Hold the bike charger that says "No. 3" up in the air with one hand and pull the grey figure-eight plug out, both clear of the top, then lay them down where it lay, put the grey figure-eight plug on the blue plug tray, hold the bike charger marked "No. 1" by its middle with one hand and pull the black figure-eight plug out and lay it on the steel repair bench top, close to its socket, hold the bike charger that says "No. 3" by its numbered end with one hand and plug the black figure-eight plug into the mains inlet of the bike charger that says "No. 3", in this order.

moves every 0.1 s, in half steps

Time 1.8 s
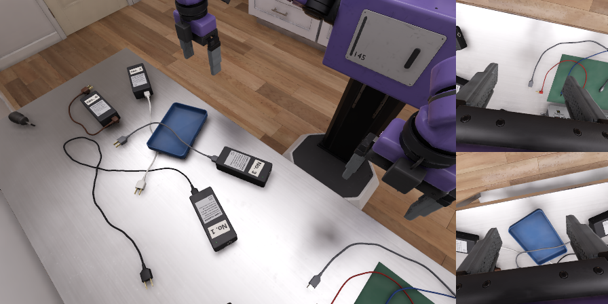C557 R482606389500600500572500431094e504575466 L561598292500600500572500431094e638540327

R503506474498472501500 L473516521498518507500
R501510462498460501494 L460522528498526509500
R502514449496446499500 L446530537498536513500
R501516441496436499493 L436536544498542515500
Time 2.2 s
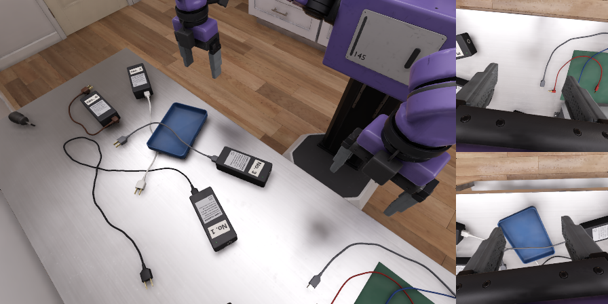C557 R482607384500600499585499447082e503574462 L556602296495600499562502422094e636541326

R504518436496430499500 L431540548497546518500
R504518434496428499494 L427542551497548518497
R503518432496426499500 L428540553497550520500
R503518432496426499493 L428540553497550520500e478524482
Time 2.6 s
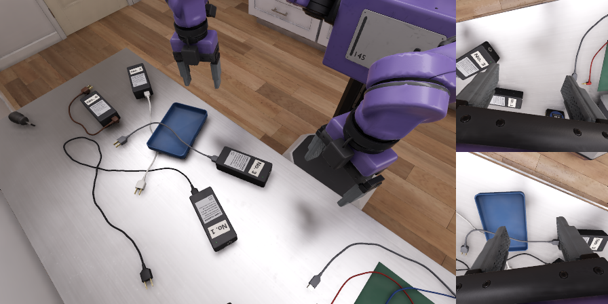C557 R483610373502600497599497485069e503573454 L544608304486599500539506408091e632543325

R503520432496426501500 L428540553497550520500e475528480
R505520434496428501494 L428542553497548520500e472530481
R505520434494428500500 L429542554497548520500e466532485
R504518434494428500493 L427540555497548520500e465536487
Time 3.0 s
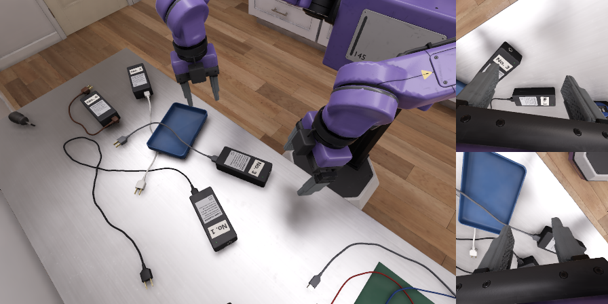C557 R483614362504600497596497526056e503572444 L532615313476597504511507401091e627548322

R504518434494426500500 L429540554496548520500e463538488
R503518432496426501494 L428540553496548520500
R503518432496426501500 L430540552497548520500
R504518434496428499493 L430538552497548520497
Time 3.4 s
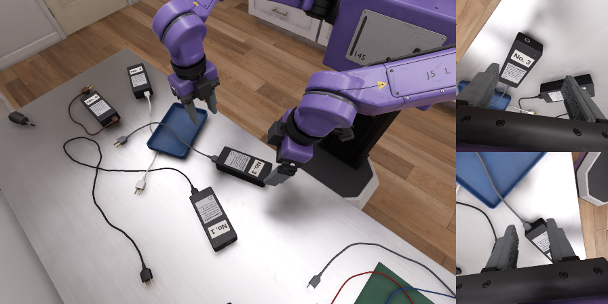C557 R484617351506600496577498564043e505573433 L521622322468594510483505402091e621555321

R503516441496434499500 L437536548497544518500
R504514449496442499500 L444532544498538515500
R503510462496456501500 L458524533498528513500
R502508472496470501500 L472516525498520509500
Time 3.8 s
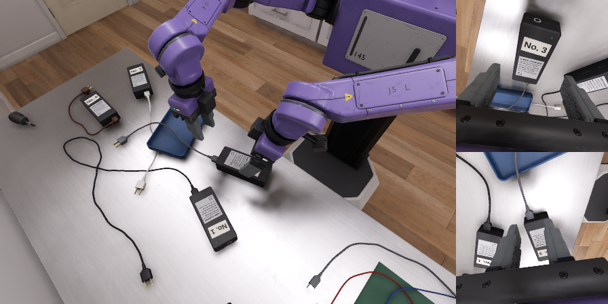C557 R484619342508600496551499586036e507574423 L511627329463591517460501408088e614562320

R502504485498484501500 L485508513
hold
L496500501501502502500
hold
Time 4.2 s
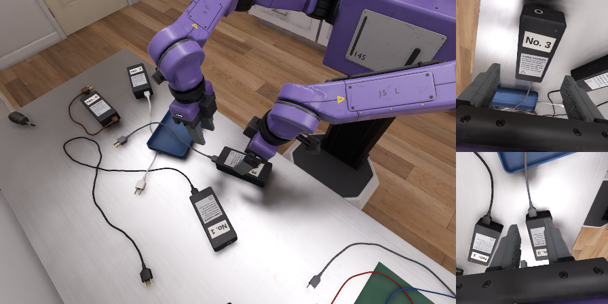C557 R484620340508600496544500590036e508574421 L509628331462591518456500410088e613564320

L500500500
hold
L501506502
L496516501
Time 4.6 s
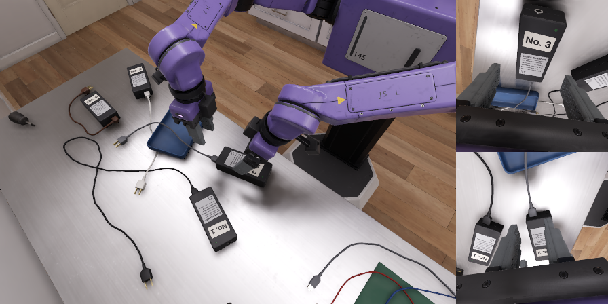C557 R484620340508600496545500590036e508574421 L509629331462590519456500410088e613564320

L493536504
L487556504
L485566506
L485564506
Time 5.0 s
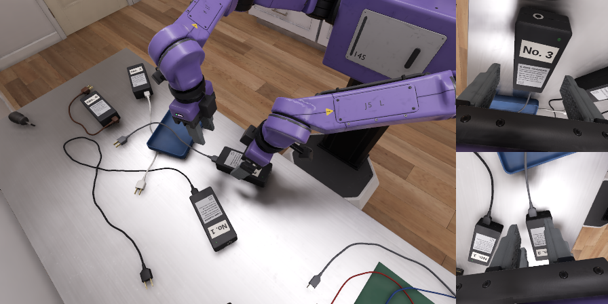C557 R484620340508600496545500590036e508574421 L507637332462591519456500410088e610568321

L489552505
L492536502
L494520502
hold
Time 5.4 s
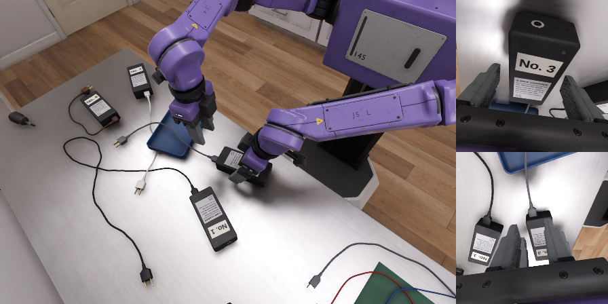C557 R484620340508600496545500590036e508574421 L505643332462591519456500410088e608571321

hold
hold
hold
L500500500500500500460
L500500500500500500460
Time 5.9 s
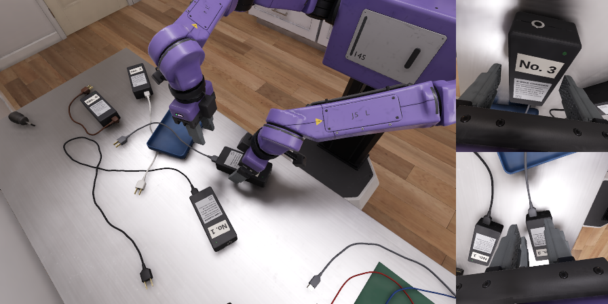C557 R484620340508600496545500590036e508574421 L505644333462591519456500410070e607571321

L500500500500500500460
L501500502500500500490
L501492502500500500490
L502478501500500500490
L500452500
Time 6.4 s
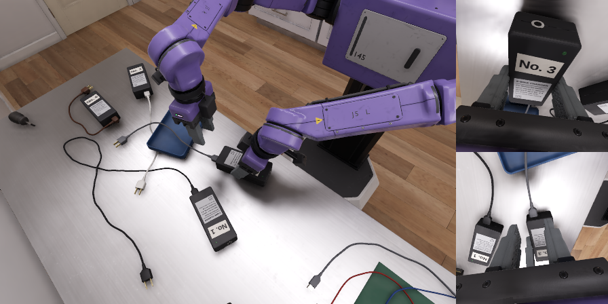C557 R484620340508600496545500590036e508574421 L505642333462591519456500410059e607571321

L500424500e511476503
L500412500e512474505
L502420499
L502444499
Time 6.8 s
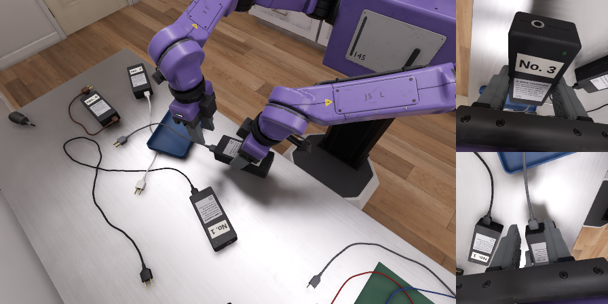C557 R484620340508600496545500590036e508575421 L505630333462591519456500410059e609567322

hold
L500488500
L500494500500500500500
hold
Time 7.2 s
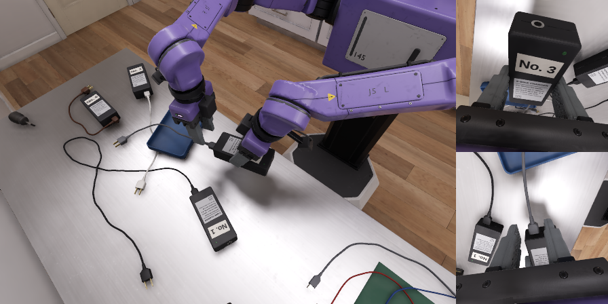C557 R484620340508600496545500590036e508575421 L505627332462591519456500410059e610566322

hold
R504512499
R507524496
R512540492
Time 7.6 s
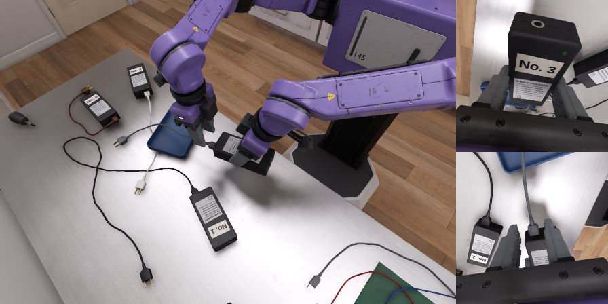C557 R485622340508600496545500589036e508575421 L505627333462591519456500410059e609566323

R514548492
R513542494
R509530495
R506516498
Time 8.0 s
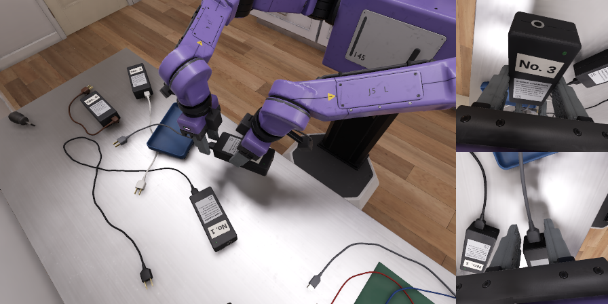C557 R486629339508600496545500589036e507578421 L505627333462591519456500410059e609566323

hold
hold
hold
R502500501500498500464
hold
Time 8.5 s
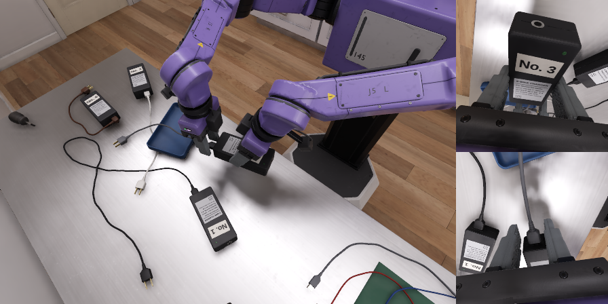C557 R487629339508600496544500590027e507579421 L505627333462591519456500410059e609566323

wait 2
R500498500
R498498501500500500500
R494500502
R489500505501500502500
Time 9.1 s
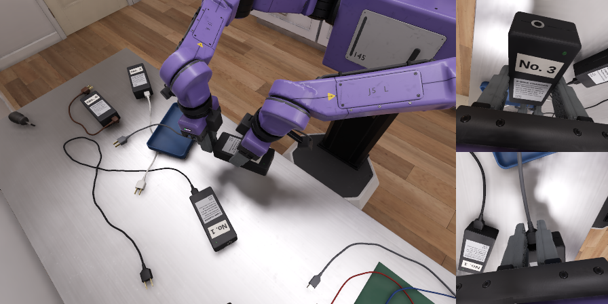C557 R487629339508600496544500590017e507579421 L505627333462591519456500410059e609566323

R482500510
R476500511501500504500
R472500512502502506500
R467500514502502508500
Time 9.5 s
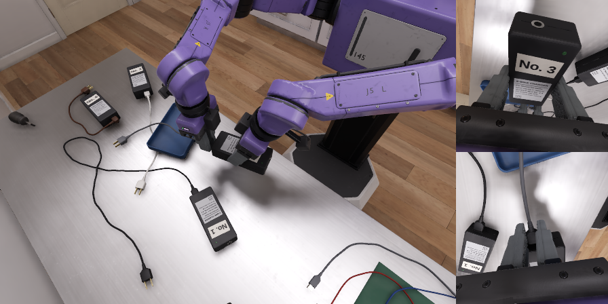C557 R485629339509600497543499590017e507579421 L504627333461590519456500410059e609566323

R463500517
R458500519503502510500
R454500520
R460500518
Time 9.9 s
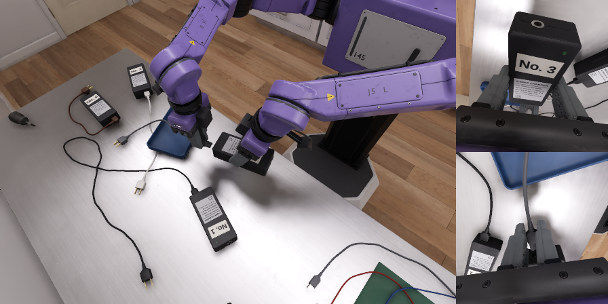C557 R480629342505600498544500590017e506578422 L505627333462591519456500410059e609566323

R480498510
R489500505
hold
R498500501
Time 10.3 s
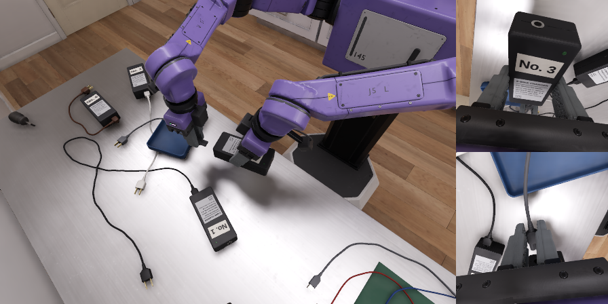C557 R477629343505600498544500590017e506578422 L505627333462591519456500410059e610566323

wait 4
R502498501
hold
hold
hold
R499498496500494500500 L502506499
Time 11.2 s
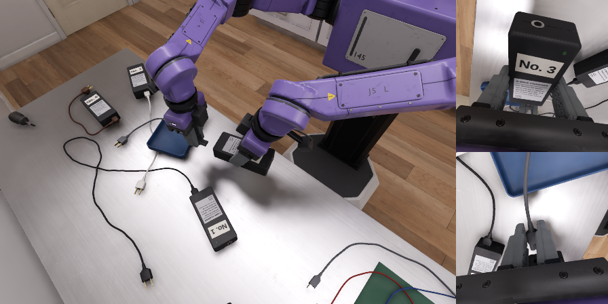C557 R478629343505600498544500590017e506578422 L505627333462591519456500410059e609566323

R497498490500486500500 L502516501
R494498481500472500500 L502532501
R492502473500462500500 L501544502
R492514471501458502500 L500552500
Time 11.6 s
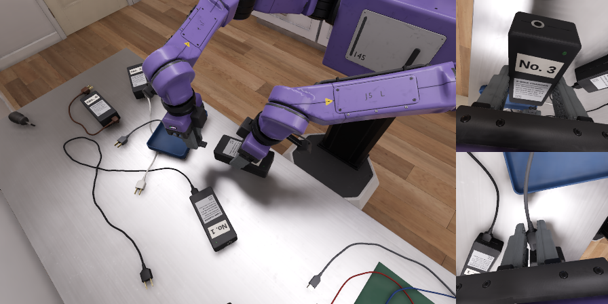C557 R477629341505600498533500595017e508579418 L505632333462591519456500410059e609567322

R490532474501460502500 L500554500
R492560479501470502500 L502546501
R494580485500478500500 L502538501
R498582492 L502528501
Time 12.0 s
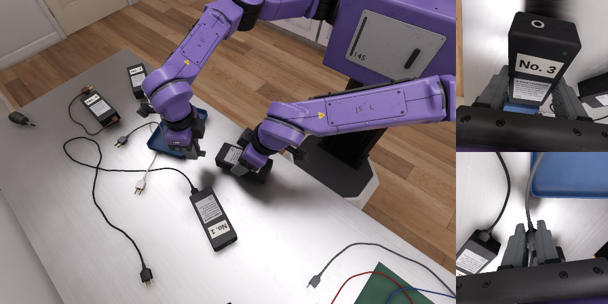C557 R475637337505600500514499599017e510583412 L505640333462591519456500410059e608570321

R499570496498494501500 L502520499
R499550498 L501514502
R500532500 L501508502
hold
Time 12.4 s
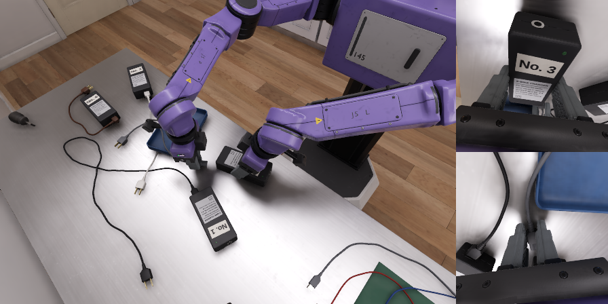C557 R475647336505600500511500599017e509588412 L505644333462591519456500410059e607571321

hold
L502500499
L502500499500500500500
hold
R500500500
hold
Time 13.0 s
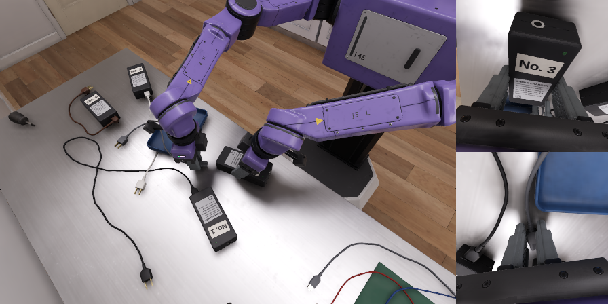C557 R475648336505600499511500599017e509588412 L506644333462591519456500410059e608572321

hold
R500502500
hold
hold
hold
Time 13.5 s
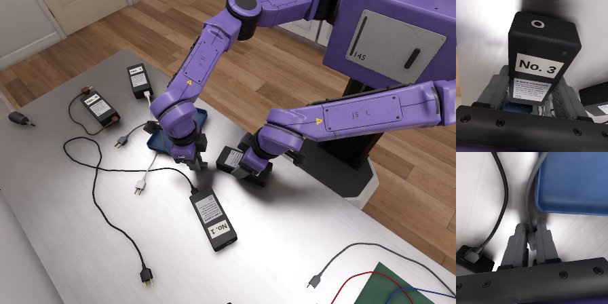C557 R475648336505600499511500599017e509589412 L506644333462590519456500410059e608571321

R500498500500500500517 L500502500500500500524
hold
hold
R500500500
R500498500 L500496500
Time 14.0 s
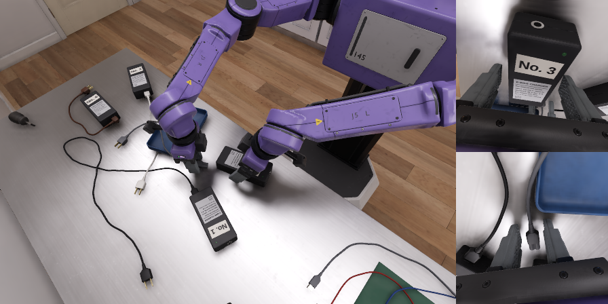C557 R475648336505600499511500599034e509589412 L506644333462591519456500410083e607572321

R500488500 L502486499
R500472500 L506472498
R502454499 L513446494
R502444499 L519426492
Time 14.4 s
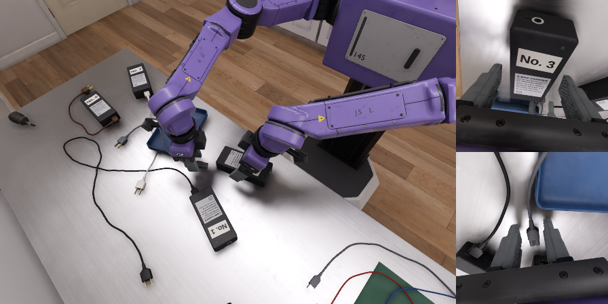C557 R475645336505600499511500599034e509587412 L506640333462591519456500410083e609570321

R502452499 L518422490
R500468500 L515436494e521474494
R500486500 L508460498
hold
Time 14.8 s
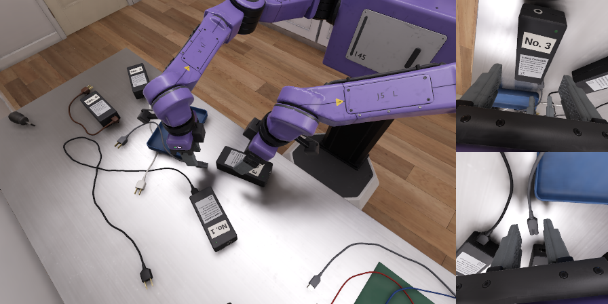C557 R475638336505600499511500599034e510584411 L509629331462590519456500410083e612564320

hold
hold
hold
hold
R498512501501502502500
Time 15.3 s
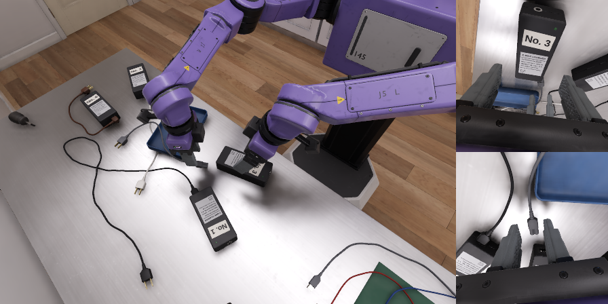C557 R475638336505600499511500599034e510584411 L509628331462591519456500410083e613564320

R498526501502506506500
R499542502502508508500
R502550501500508508500
R504544501500506506500
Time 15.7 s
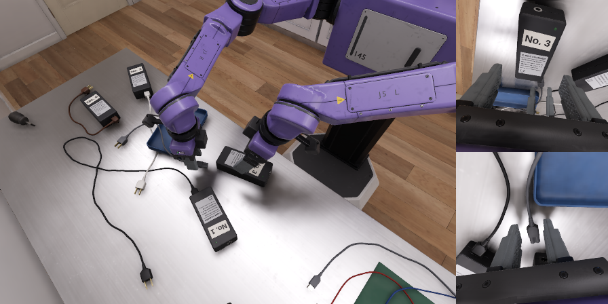C557 R475645336501600500515500599034e509586412 L509628331462591519456500410083e612564320

R504532501
R502516499
L502500499
hold
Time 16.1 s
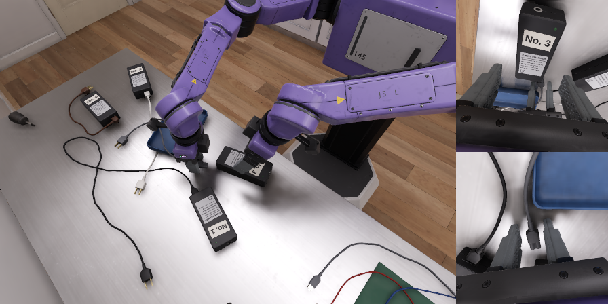C557 R475648336500600500516500599034e508587413 L509628331462591519456500410083e612564320

hold
hold
R502500499500500500466
hold
hold
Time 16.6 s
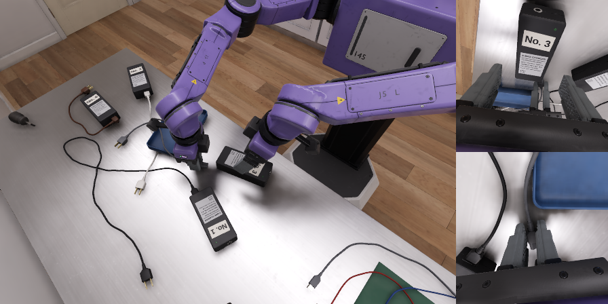C557 R475648336500600500516500599017e508587413 L509628331462591519456500410083e613564320

R500500500
R501498502
R501488502
R497472505
R491452519499500498500 L501498498
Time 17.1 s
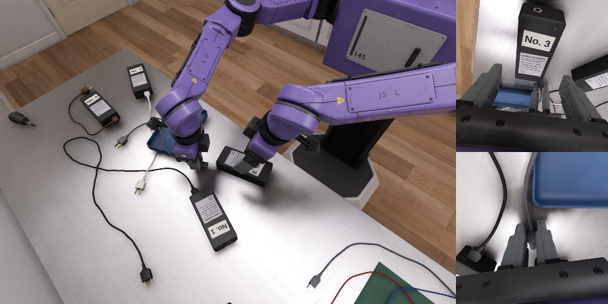C557 R475646336500600500516500599017e508586413 L509628331462591519456500410083e613564320

R484438538 L505498490501502502500
R470442569500500494500 L516496468503508503500
R459458595500500492500 L529494443504516507503
R452482612499500490500 L543492412507524510500
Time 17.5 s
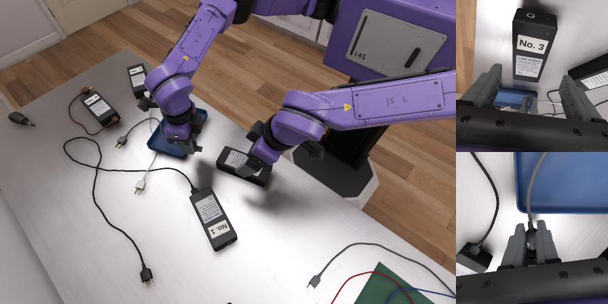C557 R471637345502600499516500599017e505582422 L511628327461590521452500412087e615565317

R450500615500500492500 L552490393508528512500
R457520600500500494500 L557492383510532512500
R467534581500500494500 L559490382510532512500
R479544550501500496500 L557492389510530512500
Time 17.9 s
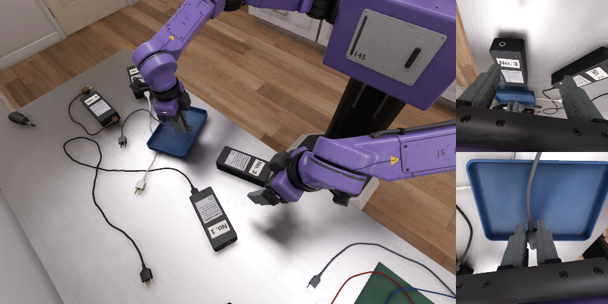C557 R464639362506600499516500599017e501582437 L519626309460586532438501422086e624572306

R491544526 L552492399507526510500
R496536507 L537494427507520508500
R501526502 L524496453504512505500
R500514500 L511498480
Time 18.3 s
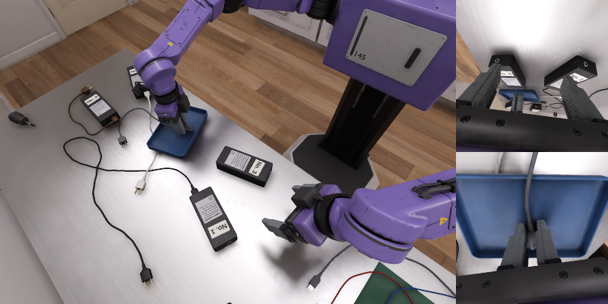C557 R463645366507600499516500599017e500585439 L526625295460582541428500430086e627578302

hold
hold
hold
R500500500500500500517
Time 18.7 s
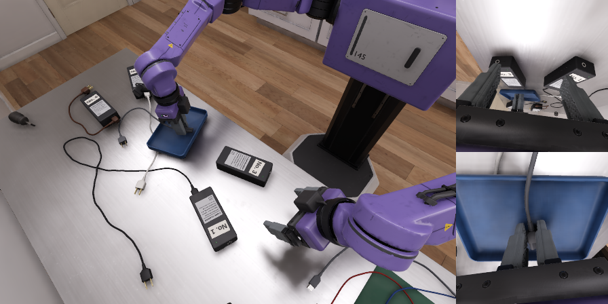C557 R463646366507600499516500599017e500585439 L527625294460582541428500431086e627578302

R500500500
hold
hold
R502498499
R502486499
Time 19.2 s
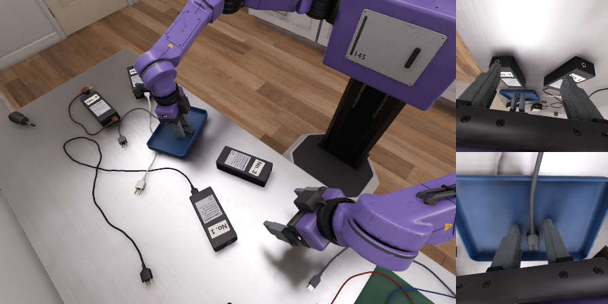C557 R463646366507600499516500599034e500585439 L527625294460582541428500430086e627578302

R501470498500500500503
R506450486497506497500
R514440469494514493513
R528446433487528485500
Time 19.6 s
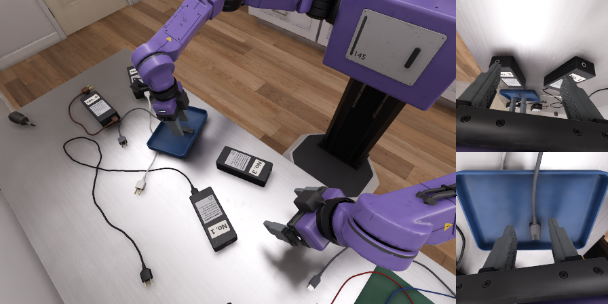C557 R464640364508600497519501598047e500583438 L527625295460582541428500430086e627578302

R540460403483542478511
R551474376479554471500
R554480365476560469511
R557482360474562468500
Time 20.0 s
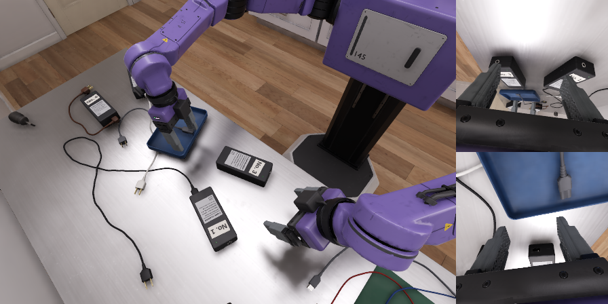C557 R470634346519597483545506589069e503584427 L527625294460582541428500430086e627578302

R556482358474562468511
R556480356471564467500
R553480355471564467510
R552480358472564469500
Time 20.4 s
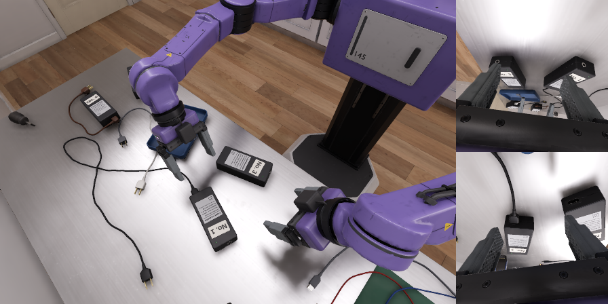C557 R479631323526588462574507567090e506589417 L527625294460582541428500430086e627578302

R548480365474560470504
R540484388478550475500
R527486415482538480500
R516492449488522489500
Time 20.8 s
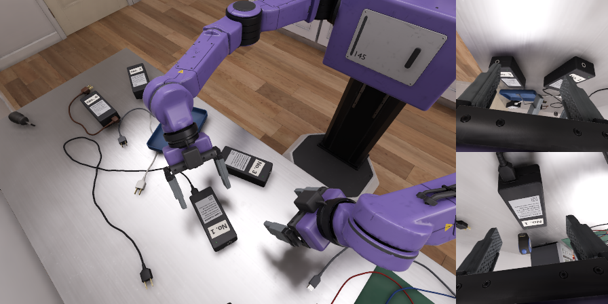C557 R486628303525579444591501541094e510592409 L527625294460582541428500430086e627578302

hold
R502498493498504499500
hold
R498500501
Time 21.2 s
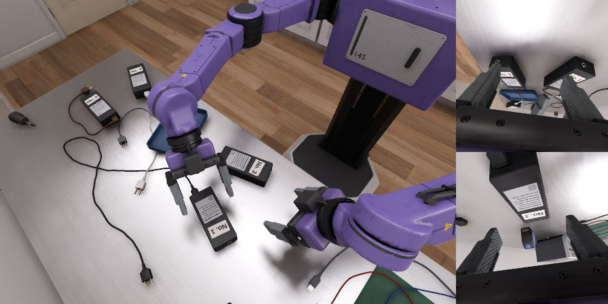C557 R487628300524577440593500537094e511593408 L527625294460582541428500430086e627578302

hold
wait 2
R503512495
R503524491
R508544483
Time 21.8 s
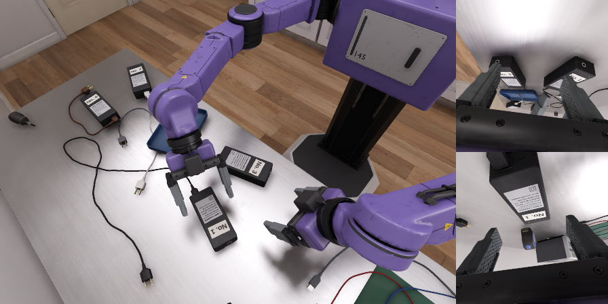C557 R487629300524577440593500537094e511593407 L527625295460582541428500430086e627578302

R508558479
R510562478
R509556481
R506540486
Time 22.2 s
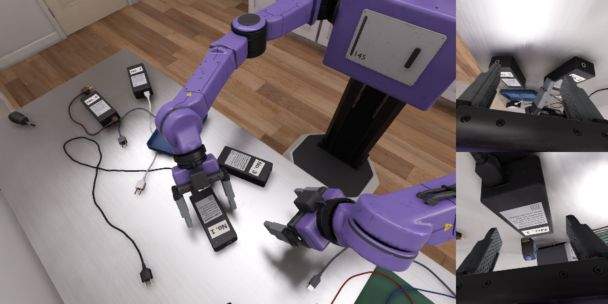C557 R489639296524577440593500537094e514598403 L527625294460582541428500430086e627578302

R503526491
hold
R501506498
hold
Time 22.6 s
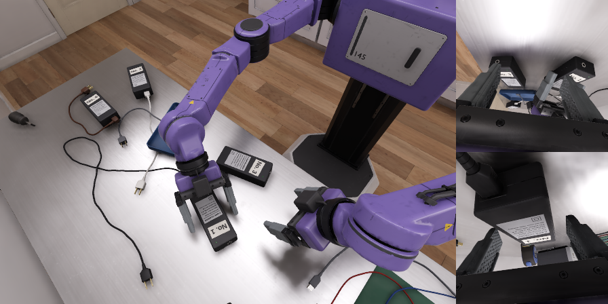C557 R489642295524577440593500537094e516599402 L527625294460582541428500430086e627578302

hold
hold
R500498500500500500460
R500498500500500500460
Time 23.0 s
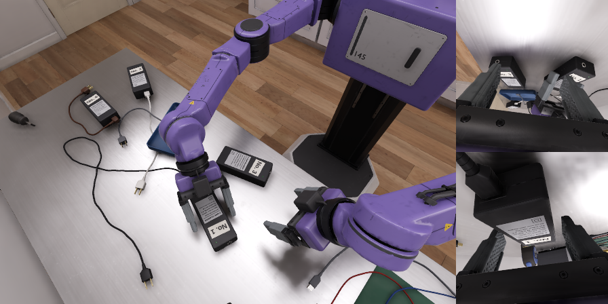C557 R489642295524577440593500537067e516600402 L527625294460582541428500430086e627578302

R500498500500500500460
R500500500501500502490
R500498500501500502490
R504494501500498500490
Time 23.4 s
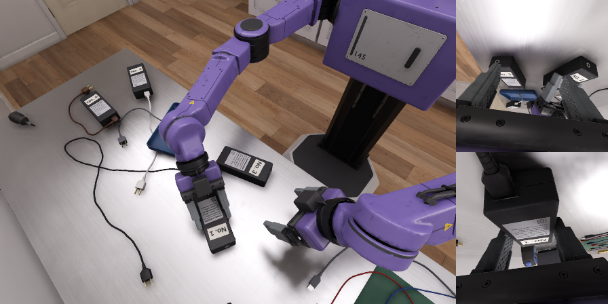C557 R489642295524577440593500537060e516599402 L527625294460582541428500430086e627578302

R512488505500494500500
R533482511500484500500
R553478518498474501500
R574482524500464500500
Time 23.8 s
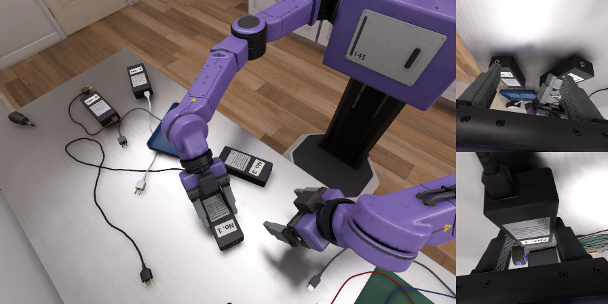C557 R494640296529577443589500545060e514599404 L527625294460582541428500430086e627578302

R585486527500460500500
R588494528500458500500
R581500526500462500500
R565506522500470500500
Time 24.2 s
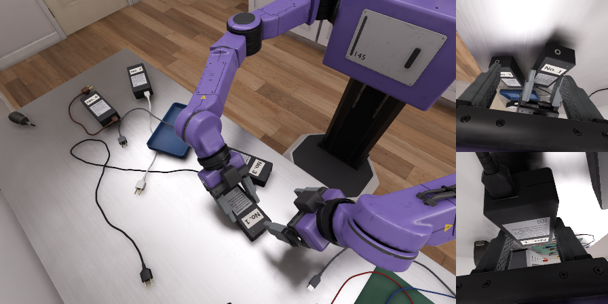C557 R508639301541577451577500564060e511598408 L527625294460582541428500430086e627578302

R544512516500478500500
R523514508
R509514503
hold
